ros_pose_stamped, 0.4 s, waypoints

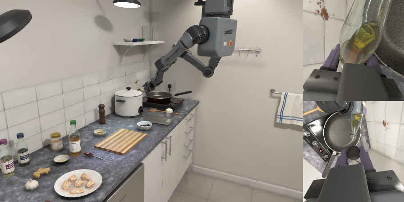R 502 -48 406, 52 2 -85, 85 10 52, 32. L 688 34 177, 83 -22 -51, -52 -1 -85, 60. Base. Camera -827 1715 708, 62 -73 -28, -76 -65 1
right_pose: {position: {x: 0.5018, y: -0.0476, z: 0.4062}, orientation: {x: 0.644, y: 0.715, z: 0.189, w: 0.196}}
right_gripper: {position: 0.0315}
left_pose: {position: {x: 0.6881, y: 0.0344, z: 0.1770}, orientation: {x: -0.578, y: 0.647, z: -0.414, w: 0.275}}
left_gripper: {position: 0.0600}
base: {forward: 0.0000, left: 0.0000, turn_left: 0.000}

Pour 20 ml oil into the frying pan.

right_pose: {position: {x: 0.5016, y: -0.0476, z: 0.4068}, orientation: {x: 0.638, y: 0.720, z: 0.190, w: 0.198}}
right_gripper: {position: 0.0000}
left_pose: {position: {x: 0.6889, y: 0.0371, z: 0.1783}, orientation: {x: -0.567, y: 0.651, z: -0.409, w: 0.296}}
left_gripper: {position: 0.0503}
base: {forward: 0.0002, left: -0.0006, turn_left: 0.000}
